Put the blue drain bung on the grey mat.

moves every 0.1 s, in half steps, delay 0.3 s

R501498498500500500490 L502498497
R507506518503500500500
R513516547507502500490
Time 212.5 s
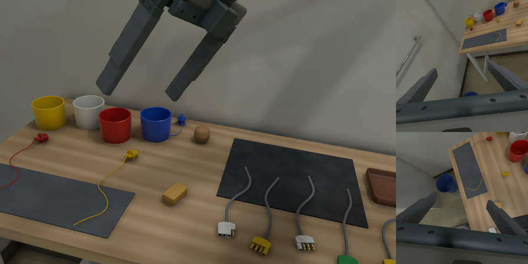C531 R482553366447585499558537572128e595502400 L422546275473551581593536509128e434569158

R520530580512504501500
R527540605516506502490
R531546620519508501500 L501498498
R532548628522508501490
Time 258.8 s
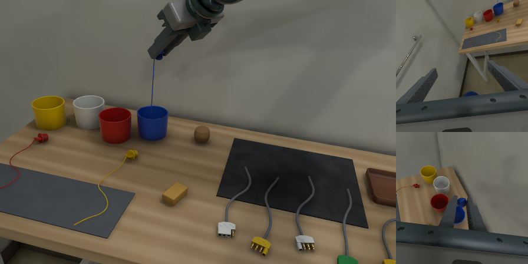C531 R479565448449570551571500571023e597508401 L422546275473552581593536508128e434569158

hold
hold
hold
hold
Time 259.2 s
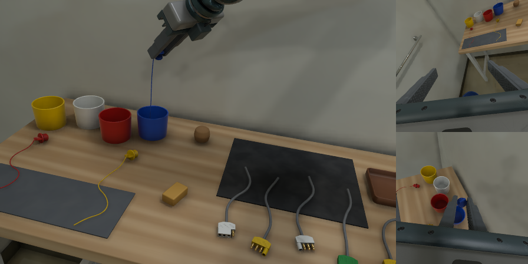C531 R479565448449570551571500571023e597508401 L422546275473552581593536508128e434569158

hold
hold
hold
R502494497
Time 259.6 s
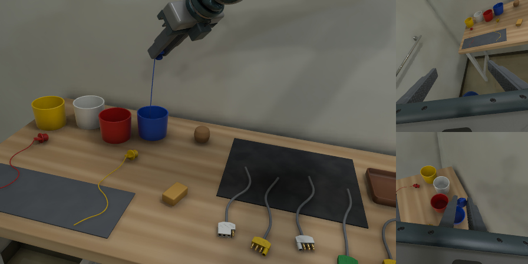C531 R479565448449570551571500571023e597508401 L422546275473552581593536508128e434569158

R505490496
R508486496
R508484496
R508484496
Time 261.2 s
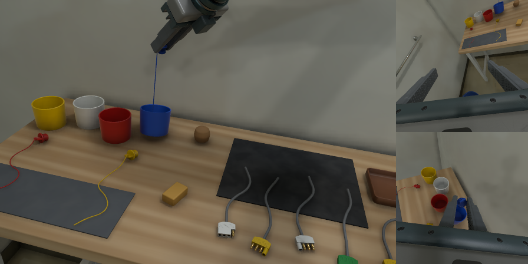C531 R481561448449570551571500571023e599506400 L422546275473552581593536508128e434569158

hold
hold
hold
hold
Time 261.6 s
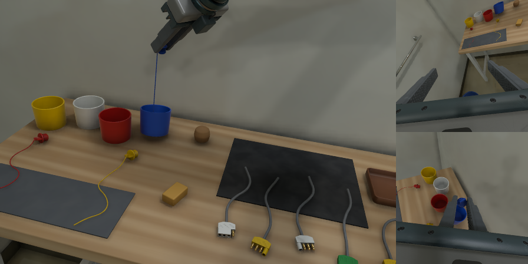C531 R481561448449570551571500571023e599506400 L422546275473552581593536508128e434569158

hold
hold
hold
hold
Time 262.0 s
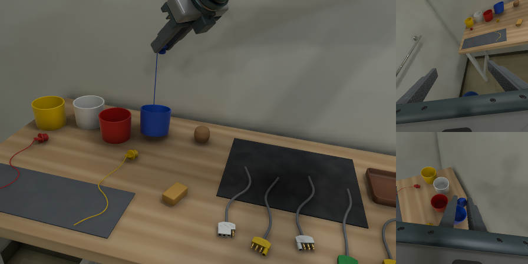C531 R481561448449570551571500571023e599506400 L422546275473552581593536508128e434569158

hold
hold
hold
hold
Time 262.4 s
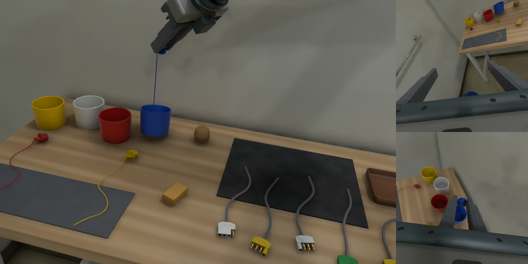C531 R481562448449570551571500571023e599506400 L422546275473552581593536508128e434569158

hold
hold
hold
hold
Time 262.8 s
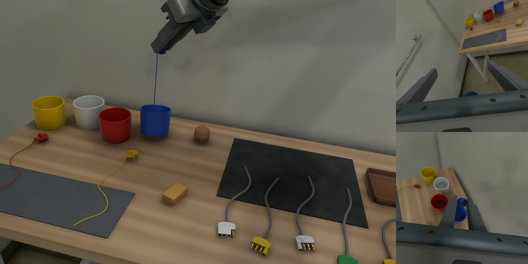C531 R481561448449570551571500571023e599506400 L422546275473552581593536508128e434569158

hold
hold
hold
hold
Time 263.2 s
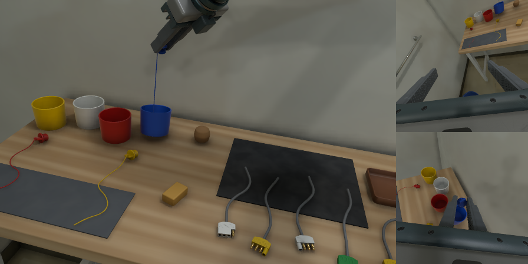C531 R481562448449570551571500571023e599506400 L422546275473552581593536508128e434569158

hold
hold
R504504498
R506512499
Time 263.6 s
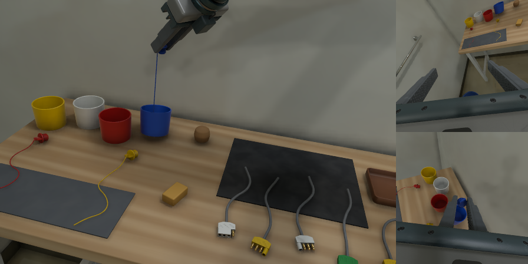C531 R481561448449570551571500571023e599506400 L422546275473552581593536508128e434569158

R507518500e499508502
R507520500
R508520499
R508518499
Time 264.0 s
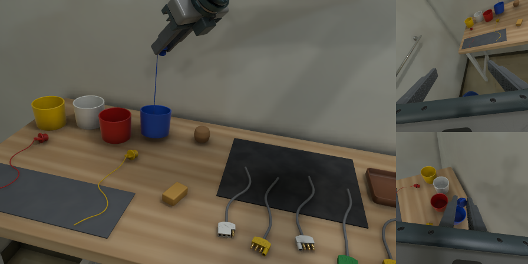C531 R481563448449570551571500571023e599506400 L422546275473552581593536508128e434569158

R507516498
R506512499
R506506499
R506498499
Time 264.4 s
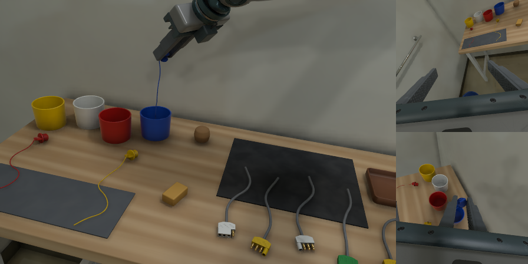C531 R482567448449569551571500571023e600507399 L422546275473552581593536508128e434569158

R506494499
R504492498
R504490498
hold
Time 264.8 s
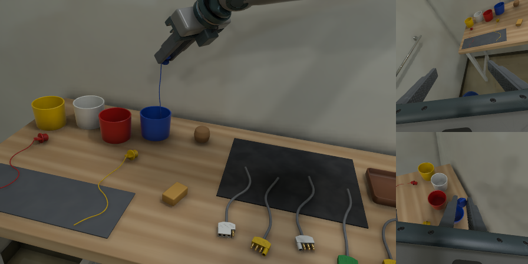C531 R483568449449569551571500571023e600507399 L422546275473552581593536508128e434569158

R504490498
R504490498
R504490498
R504490498
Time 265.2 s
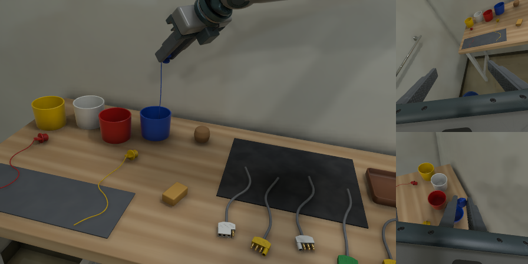C531 R483567449449570551571500571023e600506399 L422546275473552581593536508128e434569158

R506492499
R504492501
R506492499
R504490498
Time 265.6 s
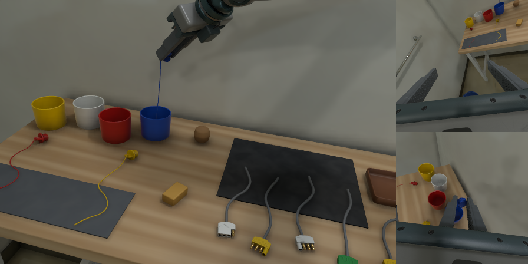C531 R484566449449569551570500571023e601506399 L422546275473552581593536508128e434569158

R504490498
R504490498
hold
hold
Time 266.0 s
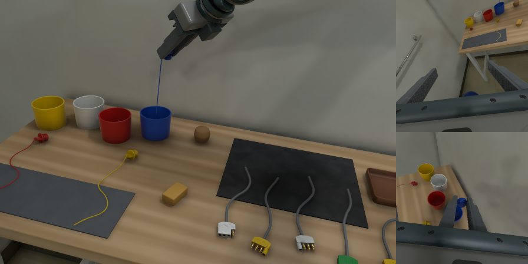C531 R484565449449570551571500571023e601505398 L422546275473552581593536508128e434569158

hold
hold
hold
hold
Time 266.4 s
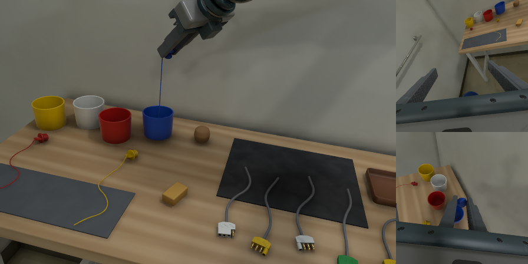C531 R484564449449570551571500571023e602505398 L422546275473552581593536508128e434569158

hold
hold
hold
hold
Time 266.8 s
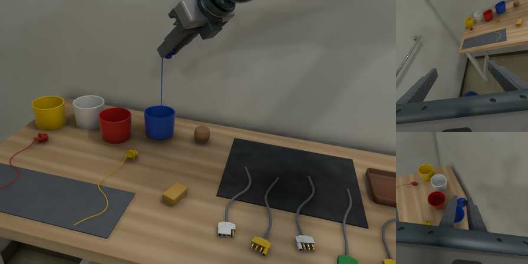C531 R484564449449570551571500571023e602505398 L422546275473552581593536508128e434569158

hold
hold
hold
hold
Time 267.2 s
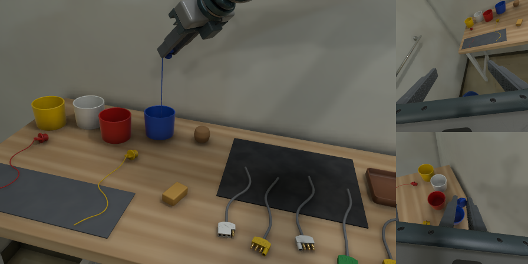C531 R484564449449570551571500571023e602505398 L422546275473552581593536508128e434569158

hold
hold
hold
hold
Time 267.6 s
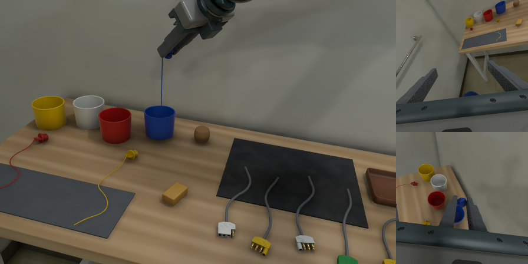C531 R484564449449570551571500571023e602505398 L422546275473552581593536508128e434569158

hold
hold
hold
hold
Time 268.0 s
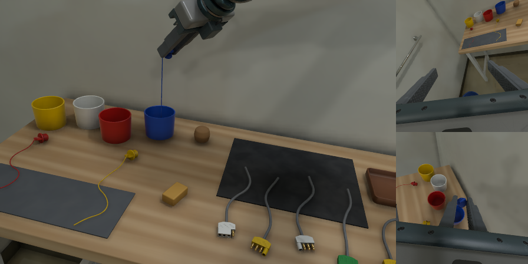C531 R484564449449570551571500571023e602505398 L422546275473552581593536508128e434569158

hold
hold
hold
hold
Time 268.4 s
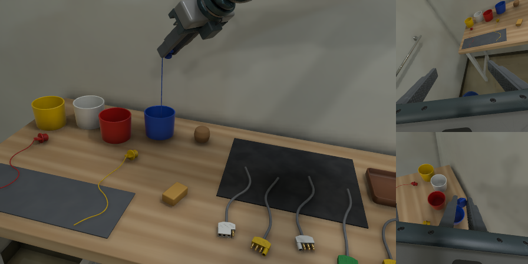C531 R484564449449570551571500571023e602505398 L422546275473552581593536508128e434569158

hold
hold
hold
hold
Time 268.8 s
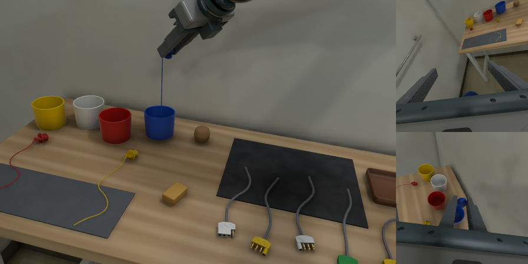C531 R484564449449570551571500571023e602505398 L422546275473552581593536508128e434569158

hold
hold
hold
hold
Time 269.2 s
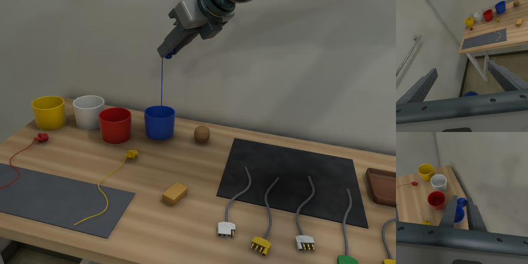C531 R484564449449570551571500571023e602505398 L422546275473552581593536508128e434569158

hold
hold
hold
hold
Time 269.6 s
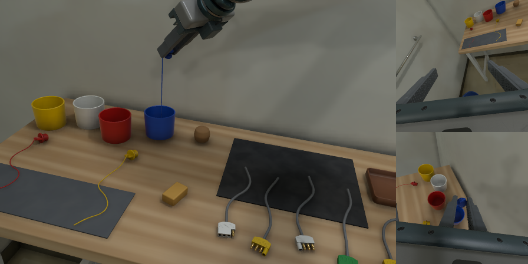C531 R484564449449570551571500571023e602505398 L422546275473552581593536508128e434569158

hold
hold
hold
hold
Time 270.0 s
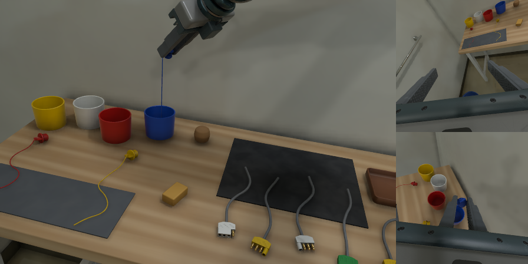C531 R484564449449570551571500571023e602505398 L422546275473552581593536508128e434569158

hold
hold
hold
hold
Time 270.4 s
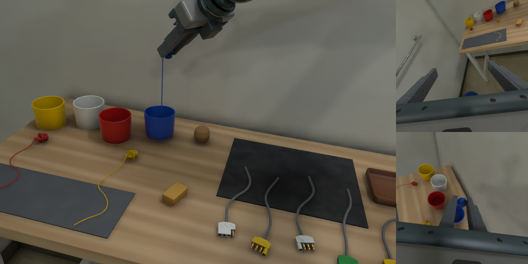C531 R484564449449570551571500571023e602505398 L422546275473552581593536508128e434569158

hold
hold
hold
hold
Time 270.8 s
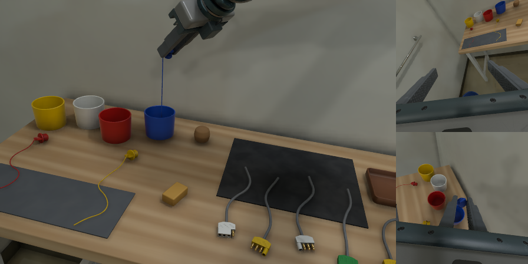C531 R484564449449570551571500571023e602505398 L422546275473552581593536508128e434569158

hold
hold
hold
hold
